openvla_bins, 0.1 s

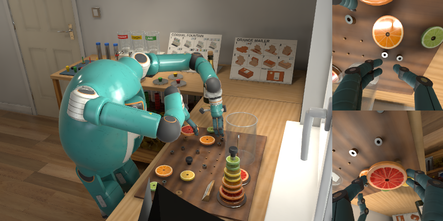R 106 90 1586, 34 69 64, -67 -30 68, 83, tips 0 -52 145, 12 47 146, -12 48 146. L 259 101 1568, 20 92 33, 30 -38 87, 23, tips 0 21 145, 12 -19 147, -12 -19 147. Base. Camera 880, -6 -89 -44

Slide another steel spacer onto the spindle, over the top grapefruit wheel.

134 122 111 127 132 130 138 128 128 128 128 128 128 128 128 128 131 129 137 128 128 128 45 128 128 128 128 128 128 128 128 128 128 128 128
